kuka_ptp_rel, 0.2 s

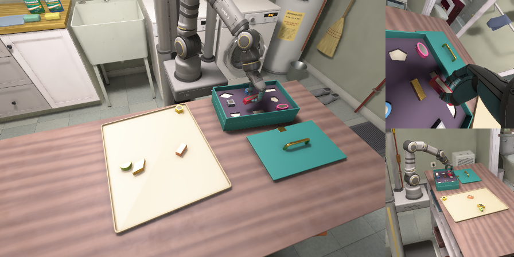R joints -22 -3 4 124 -14 29 25, 414 166 977, -10 -2 -99, 97 21 -11, 15, tips 13 24 104, 20 52 105, 5 51 105. Torso joints 525. Base. Camera 903 -253 1478, -61 21 -76, 30 95 2

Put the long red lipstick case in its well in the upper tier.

PTP_REL {A1 -3.94, A2 1.78, A3 6.00, A4 -1.25, A5 -10.24, A6 5.06, A7 21.78}
GRIP(0.6)
